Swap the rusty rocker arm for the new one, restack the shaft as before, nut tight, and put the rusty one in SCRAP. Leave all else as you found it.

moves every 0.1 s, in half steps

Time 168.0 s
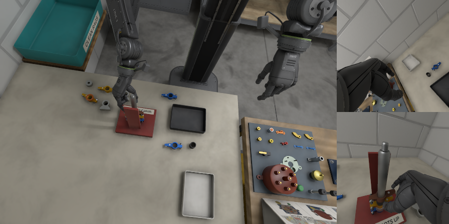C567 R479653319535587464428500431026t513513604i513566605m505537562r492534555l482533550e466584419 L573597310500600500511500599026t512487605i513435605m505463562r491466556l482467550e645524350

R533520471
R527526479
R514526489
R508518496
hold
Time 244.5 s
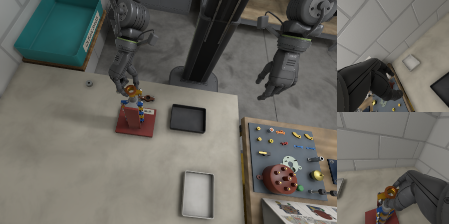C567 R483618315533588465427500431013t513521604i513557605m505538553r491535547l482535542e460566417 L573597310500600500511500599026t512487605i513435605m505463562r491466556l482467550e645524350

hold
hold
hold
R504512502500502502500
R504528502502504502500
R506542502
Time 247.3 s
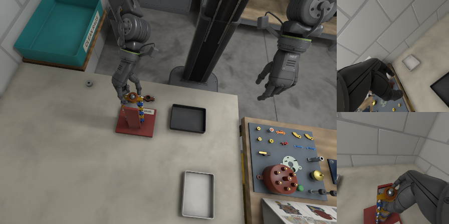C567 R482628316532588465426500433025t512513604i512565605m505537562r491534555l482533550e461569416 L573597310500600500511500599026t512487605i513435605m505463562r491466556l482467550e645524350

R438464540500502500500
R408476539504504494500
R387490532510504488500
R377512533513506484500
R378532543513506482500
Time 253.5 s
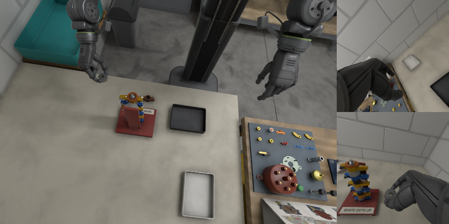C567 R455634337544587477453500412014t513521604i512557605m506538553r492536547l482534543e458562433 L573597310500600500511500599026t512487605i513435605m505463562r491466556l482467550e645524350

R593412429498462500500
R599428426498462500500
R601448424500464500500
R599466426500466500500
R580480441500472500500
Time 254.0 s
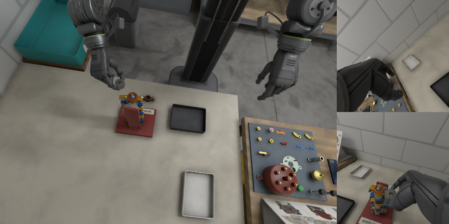C567 R474619322548587488477500403014t513521604i512557605m506538553r492536547l482534543e460570422 L573597310500600500511500599026t512487605i513435605m505463562r491466556l482467550e645524350

R562490458498480500500
R537494475
R520496489498494500500
hold
hold
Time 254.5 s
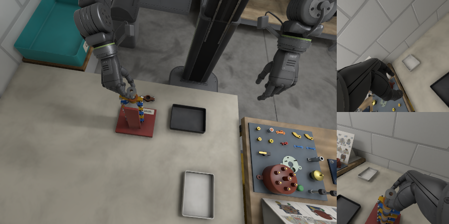C567 R483618315549587494489499401014t513521604i512557605m506538553r492536547l482534543e463575416 L573597310500600500511500599026t512487605i513435605m505463562r491466556l482467550e645524350

R504498502500500500500
hold
hold
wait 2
R502506502500500502500
R502514502t500514496r500501500l500501500
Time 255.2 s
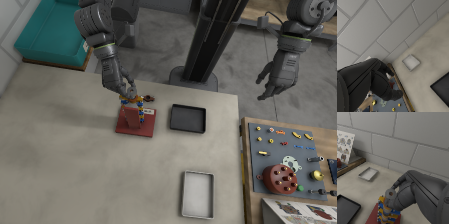C567 R483618315549587494489499401014t513521604i512557605m506538553r492536547l482534543e463575416 L573597310500600500511500599026t512487605i513435605m505463562r491466556l482467550e645524350

R502520502500500504500
R502520502500502502500
R504518504500508502500
R504512504500518500500
R504508504500530500500
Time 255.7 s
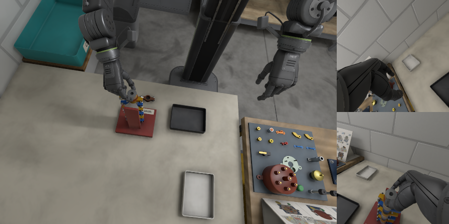C567 R483622315548587492486499401014t512521604i512557605m506538553r492536547l482535543e463576416 L573597310500600500511500599026t512487605i513435605m505463562r491466556l482467550e645524350

R502502504500540500500e491482514
R504502506500544500500
R504502506500548500500
R504502506500548500500
R504502506500550500500
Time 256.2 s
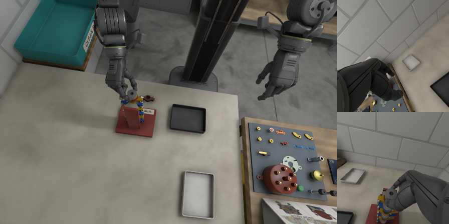C567 R483622315545587481461500408014t512521604i512557605m506538553r492536547l482535543e461573419 L573597310500600500511500599026t512487605i513435605m505463562r491466556l482467550e645524350

R504500504500550500500
R504500504500550500500
R504500504500544500500
R504500504500536502500t501510498i502489497
R504500502500524502500t500503499i500496499
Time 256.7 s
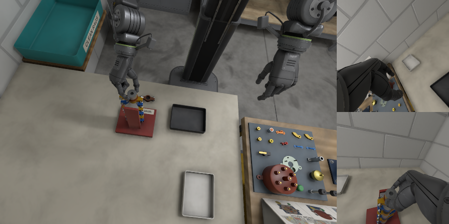C567 R483622315535587467432500427014t512521604i512558605m506538553r492536547l482535543e462576419 L573597310500600500511500599026t512487605i513435605m505463562r491466556l482467550e645524350

Rt500499500i500501500
R502502502500506500500t500499500
Rt500499500i500502500
Rt500499500i500501500
R504498502
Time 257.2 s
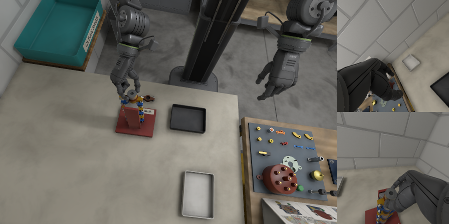C567 R483623315533588465428500431018t512518604i512560605m506538553r492536547l482535543e462577419 L573597310500600500511500599026t512487605i513435605m505463562r491466556l482467550e645524350

hold
hold
R519498487498500498500
R531498475
R534498491498498496500m500500501r500499501l500499501
R525498521t501499500i500501500m500499505r500500503l500500502
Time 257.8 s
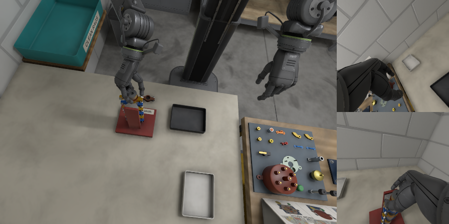C567 R487623312535587464428500431018t512518604i512560605m506538554r492536548l482535544e464579416 L573597310500600500511500599026t512487605i513435605m505463562r491466556l482467550e645524350

R498496548500496500500m500500505r500498505l500498504
R474496555500496500500t501499501m500500505r500499503l500499502
R450498542500496500500m500500504l500500502
R441498522500496500500i499491499m500499503r500500502l500500501
R454498492500496500500i499488499
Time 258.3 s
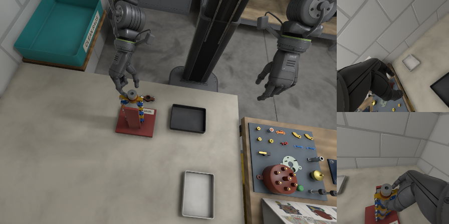C567 R481623319536587465430500429020t513517605i512562605m506537561r492535552l481534547e461573424 L573597310500600500511500599026t512487605i513435605m505463562r491466556l482467550e645524350

R473498463500496500500i500495500m500500501r500499503l501499503
R506500444500496500500i500500501m500500501
R532498443500496500500e520530447
R553498464500496502500i500501500r500500501e518526459
R563500486498496502500t508508500
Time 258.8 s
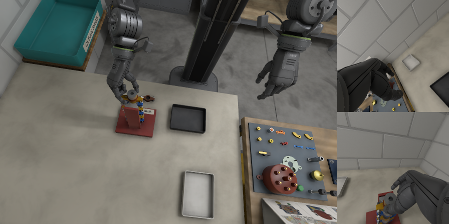C567 R483623311537587467432501426025t510511605i512561606m506536562r492534555l482533550e463577417 L573597310500600500511500599026t512487605i513435605m505463562r491466556l482467550e645524350

R549500516500496502500t507511500
R528500543500496500500t502505500
R496496558500496500500t500501500m500500501
R470496559498496500500t499499500
R449498538500496500500
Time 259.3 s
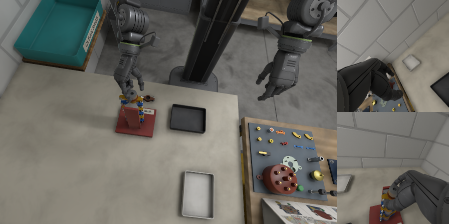C567 R485623318538587467435500424023t513518605i513571606m506536562r492534555l482533550e461575421 L573597310500600500511500599026t512487605i513435605m505463562r491466556l482467550e645524350

R441498516500496500500i499491499
R454498486500496500500i500488499
R478496459500494500500i500496500
R510498444i500499500
R538498445500496500500i500502500
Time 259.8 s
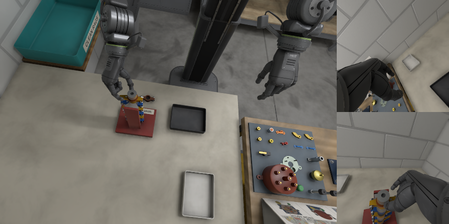C567 R479623314539587469437500422023t508513604i513560605m506536563r492534555l482533550e461574420 L573597310500600500511500599026t512487605i513435605m505463562r491466556l482467550e645524350

R557498468500496500500
R564502490498496500500t508507500i500501500
R549502518498496500500t508512500
R526500545500496500500t503505500
R492496560500496500500t500501500
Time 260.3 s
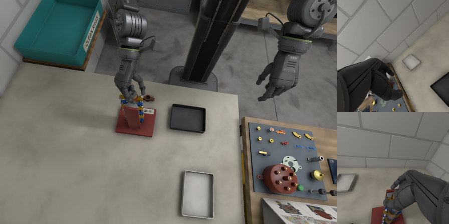C567 R488623314540587470440500420018t514519604i513562605m506536563r492534555l482533550e463577418 L573598309500600500511500599026t512487605i513435605m505463562r491466556l482467550e645524350

R464496557500496500500t499499500
R447498534500496500500
R442498510500496500500t499499500i499490499
R459498482500496500500i499488499
R482496457500496500500i500496500
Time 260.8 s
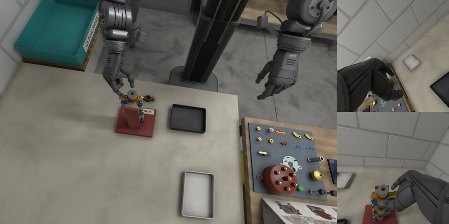C567 R478623318541587471442500418018t513517604i512560605m506536563r492534555l482533550e460571424 L573597310500600500511500599026t512487605i513435605m505463562r491466556l482467550e645524350

R514498446500496500500i500500501
R542500450500494500500i500502500e520530449
R557498472
R564500494498496502500t507508500
R547500522498496502500t508511500
